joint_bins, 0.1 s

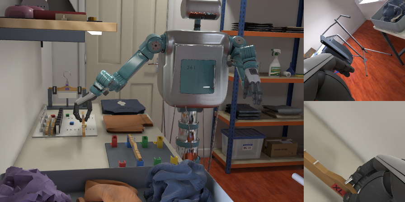R joints -7 40 26 103 7 -95 69, 314 -619 111, 0 0 -100, 5 -100 0, 8, tips 15 35 124, 24 57 125, 6 58 125. L joints 47 4 -25 103 6 -106 26, 545 118 265, 0 0 -100, -100 0 0, 96, tips 15 12 123, 21 -106 124, 4 -106 125. Torso joints 375. Base. Camera 1902 -547 548, -96 16 -21, 15 99 4

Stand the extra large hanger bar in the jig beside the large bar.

145 126 113 120 122 124 132 0 128 128 128 128 128 128 128 128 128 128 128 128 128 128 128 128 255 128 128 128 128 128 128 128 128 128 128 128 128 128
